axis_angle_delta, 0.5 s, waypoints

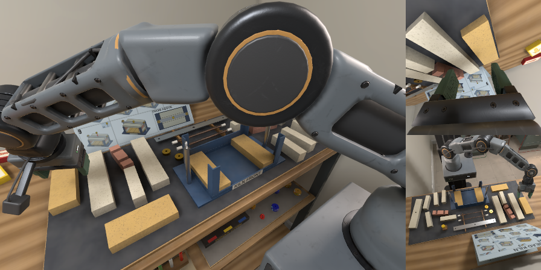R 533 471 115, 45 0 -89, 29 94 15, 67. Base. Camera 109 361 410, 70 -43 -57, -53 -85 -1

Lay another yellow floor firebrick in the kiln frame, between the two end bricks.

position: 1.5 3.5 -3.4; rotation: -0.48 -0.18 0.86 19.2
base: 0.0 0.0 0.0
